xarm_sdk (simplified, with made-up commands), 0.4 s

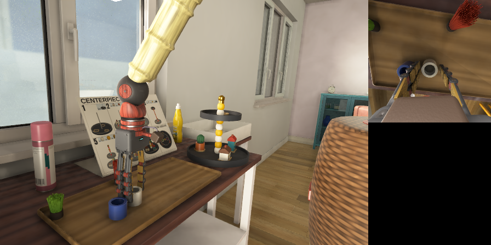R 628 186 50, 0 0 -100, 12 -99 0, 55. Base. Camera 198 611 361, 53 -83 -19, -84 -54 4
arm.set_servo_cartesian([627.7, 186.1, 49.5, 179.9, 0.1, 7.1])
arm.set_gripper_position(354)
base.move(0.0, 0.0, 0.0)

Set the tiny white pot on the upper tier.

arm.set_servo_cartesian([626.4, 185.1, 45.1, 179.9, 0.1, 7.1])
arm.set_gripper_position(271)
